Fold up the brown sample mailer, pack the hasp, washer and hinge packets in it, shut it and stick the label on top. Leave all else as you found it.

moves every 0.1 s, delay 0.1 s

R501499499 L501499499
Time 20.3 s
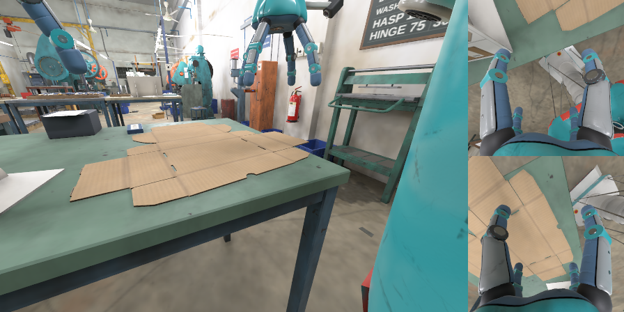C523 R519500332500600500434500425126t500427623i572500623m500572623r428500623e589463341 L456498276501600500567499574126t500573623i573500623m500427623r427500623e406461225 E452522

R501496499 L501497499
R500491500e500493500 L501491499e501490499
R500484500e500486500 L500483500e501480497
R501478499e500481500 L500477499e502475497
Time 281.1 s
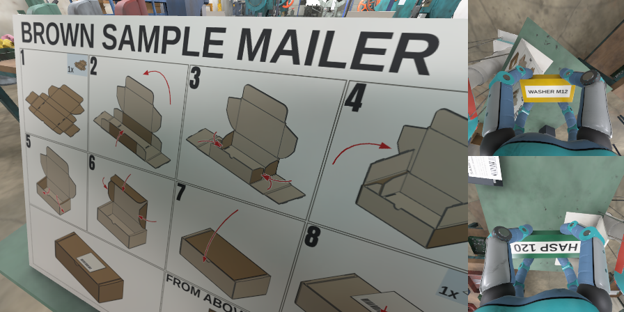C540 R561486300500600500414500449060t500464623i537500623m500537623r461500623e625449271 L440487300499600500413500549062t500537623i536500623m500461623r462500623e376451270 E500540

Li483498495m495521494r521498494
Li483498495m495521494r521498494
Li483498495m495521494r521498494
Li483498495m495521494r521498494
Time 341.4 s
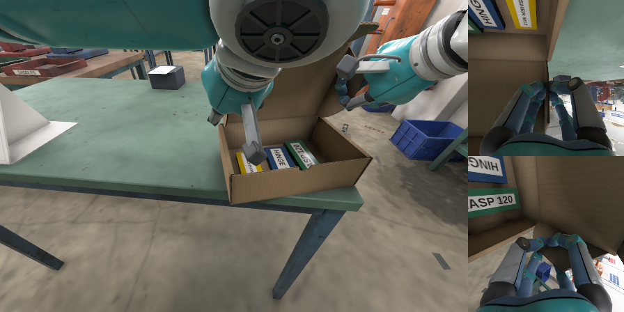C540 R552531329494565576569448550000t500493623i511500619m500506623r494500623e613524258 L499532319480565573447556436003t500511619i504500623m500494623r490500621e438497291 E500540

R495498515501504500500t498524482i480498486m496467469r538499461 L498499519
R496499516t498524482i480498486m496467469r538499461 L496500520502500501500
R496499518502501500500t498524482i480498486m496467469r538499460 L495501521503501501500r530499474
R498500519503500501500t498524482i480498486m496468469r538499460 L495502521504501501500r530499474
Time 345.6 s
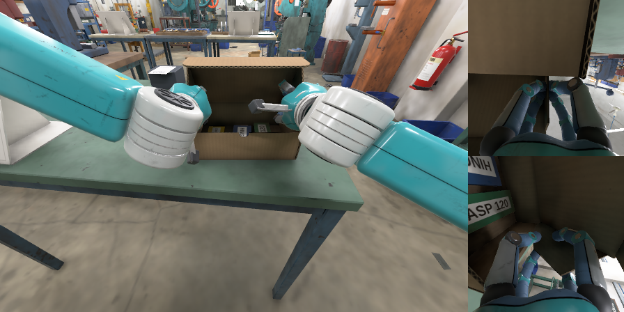C540 R534540341505526596575436514028t500480623i524500623m500521622r478500623e590540251 L480541340494526596435572477003t500511619i505500623m500494623r490500621e418493291 E500540

R501498498500499499500t500499501m500500501r500500501 Lt499488492r531496472
R501497494499497498500r503500500 Lt499488492r531496473
R501495488499496498500t500499500e511498498 Lt499488492i464500463r530496473
R501493482499497498500i499500500r502500500e512499495 L500499500500500501500t499488492r530496473
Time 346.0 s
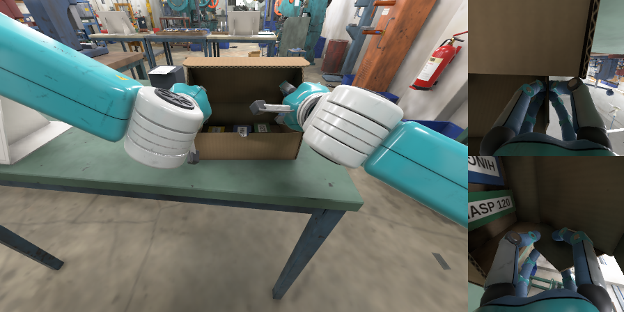C540 R534539339502527596573434517029t500479623i522500623m500521623r478500623e593540250 L480540340494526596435572477003t500511619i505500623m500494623r490500621e418493291 E500540

R501491474500497498500t500497500i503500500m500503500r498500500e511502489 Lt499488492r530496473
R501488465t500497500e508505483 Lt499488492r530496473
R514485467500500499500m500503500r497500500e516502481 Lt499488493r530496473
R541481483e537491483 Lt499488493i465500466r530496473
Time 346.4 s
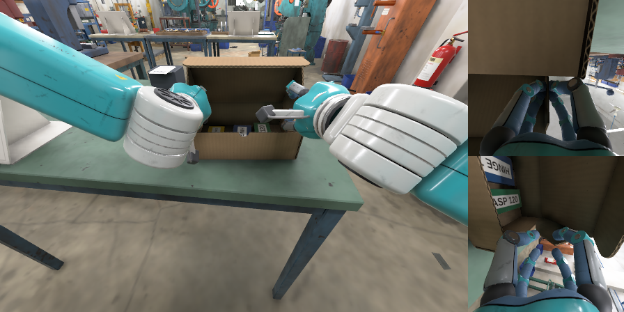C540 R536535326500527596571433519034t500476623i524500623m500523623r476500623e598541244 L480540340494526596435572477003t500511619i505500623m500494623r490500621e418493291 E500540

R553478498498500499500t500505500i496500500m500494500r505500500e547480492 Lt499488493r532496471
R539477506493497498500m500494500r505500500e535475509 Lt499488492r532496471
R520476511485495495500t500505500e520476525 Lt499488492r531496473
R510477515477491492500t500505500i495500500m500495499r505500500e510470540 Lt499488493r531496473
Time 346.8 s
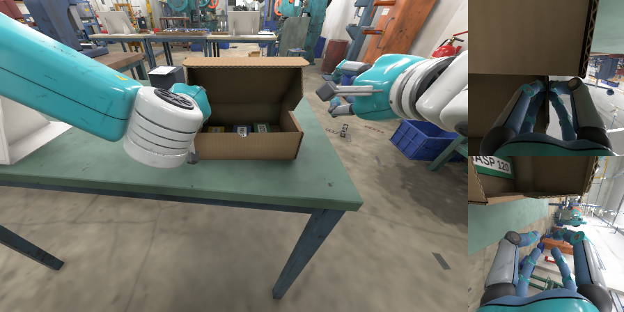C540 R552526327497538593567432530025t500480623i521500623m500519624r480500623e613532247 L480540340494526596435572477003t500511619i505500623m500494623r490500621e418493291 E500540

R507478516471488489500i496500500r504500500 Lt499488493r532496471
R504479516468485487500t500501500i498500500m500499500r501500500 Lt499488492r532496470
R501479516466483487500t500505498i493500497m500492497r507500497 Lt499488492r531496472
R499479516467482487500t500501500i499500500m500499500r501500500 Lt499489493r531496472
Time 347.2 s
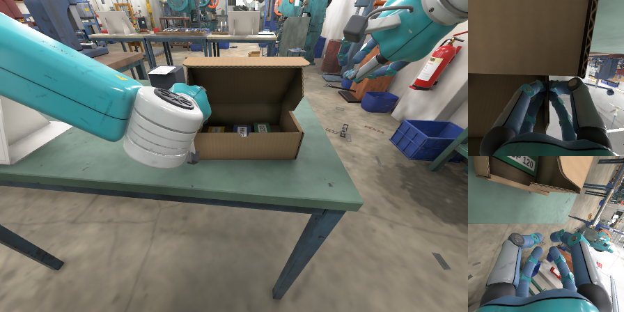C540 R555518334492575565544444570019t500484623i517500623m500516623r483500623e614513268 L480541340494526596435572477003t500511619i505500623m500494623r490500621e418493291 E500540

R495479516469480488500t500505498i494500497m500494497r507500497e489442544 Lt499489493r531496471
R489479514472477489500t500507496i490500495m500490495r511500495e489434539 Lt499489493r532496471
R483479512475475489500t500498501i501500501m500503501r498500501e481434534 Lt499489493r532496471
R473479510478470490500t500496502e469437531 Lt499489493r531496472
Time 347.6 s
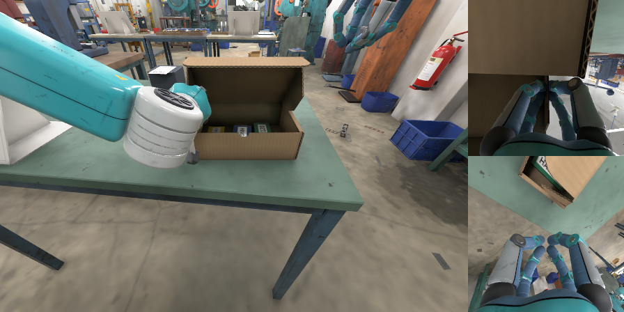C540 R550510339494596526508475596005t500490620i510500619m500508620r491500620e607487286 L480541340494526596435572477003t500511619i505500623m500494623r490500621e418493291 E500540

R466480509480467491500i506500504e458442527 Lt499489493r531496472
R463484507485467492500e454453520 Lt499489493r531496471
R459490503491469494500e453472514 Lt499489493r532496470
R452499498496470497500 Lt499489493r532496470
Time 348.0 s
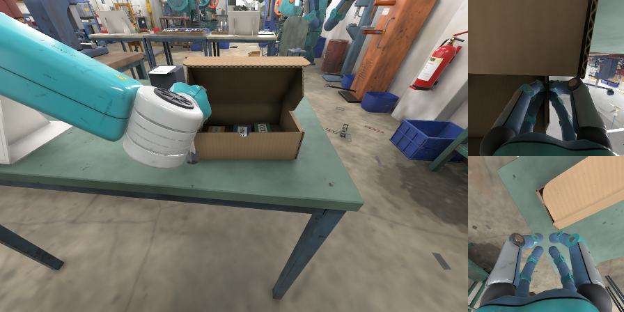C540 R535503342500600501460499592018t500484623i516500623m500516623r484500623e588467295 L480541340494526596435572477003t500511619i505500623m500494623r490500621e418493291 E500540

R447508495499471500500 Lt499489493r531496471
R451513494500476500500 Lt499489493r531496471
R461516494500483500500 Lt499489493r532496470
R478515495500491500500 Lt499489493r532496470
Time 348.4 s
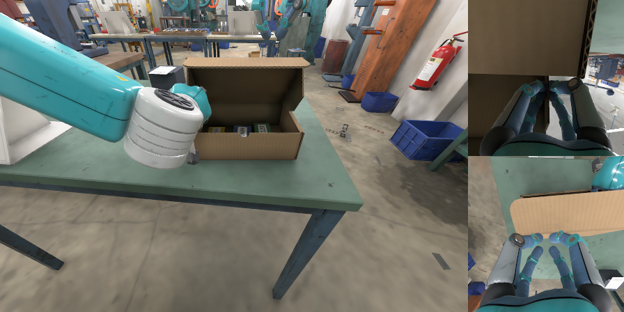C540 R514509340501600500430501572018t500484623i516500623m500516623r484500623e571469297 L480541340494526596435572477003t500511619i505500623m500494623r490500621e418493291 E500540

R493514497 Lt499489493r532496469
R501513498 Lt499489493r532496469
R501512497 Lt499489493r531495471
R501507498 Lt499489493r531495471
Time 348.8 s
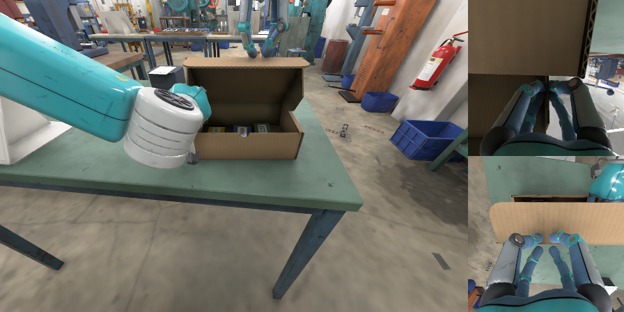C540 R512515339500600500428501570018t500484623i516500623m500516623r484500623e570472297 L480541340494526596435572477003t500511619i505500623m500494623r490500620e418493291 E500540

Lt499489493r531495471
Lt499489493r531495471
Lt499489493r531495471
R500500499500500500500m500500501 Lt499489493r531495471
